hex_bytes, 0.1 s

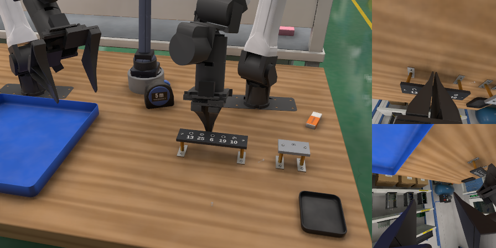R -215 332 623, 47 61 -64, 79 3 61, 75. L 49 434 643, -4 94 -32, 98 -2 -20, 3. Camera 469, 0 55 84, 100 0 0

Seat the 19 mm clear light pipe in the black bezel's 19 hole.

8007FF8008008008000007EA7FB7E3800800800F89
